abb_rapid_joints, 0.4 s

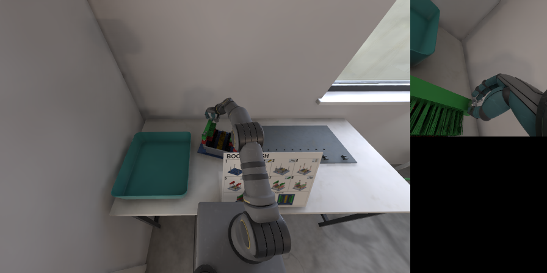R joints -7 56 -7 60 54 37 -79, 682 126 141, 16 3 -99, 69 71 13, 20, tips 11 23 104, 20 54 105, 6 56 105. Torso joints 580. Base. Head 0 50. Camera 17 159 748, 64 0 -77, 0 -100 0
MoveAbsJ [-7.4,56.3,-6.6,59.7,53.7,36.7,-78.5], vmax, fine, tool0;
g_MoveTo 19.5;
Set_thumb [11.5,23.0,104.4];
Set_index [20.3,54.4,104.9];
Set_middle [6.0,55.7,105.2];
Set_torso [580.2];
Set_base [0.0,0.0,0.0];
Set_head [0.0,49.9];

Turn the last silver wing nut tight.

MoveAbsJ [-22.0,56.8,-25.1,60.9,47.0,31.5,-36.7], vmax, fine, tool0;
g_MoveTo 9.9;
Set_thumb [13.4,31.5,102.5];
Set_index [19.3,51.4,103.9];
Set_middle [4.8,52.2,103.5];
Set_base [0.0,-0.1,0.0];
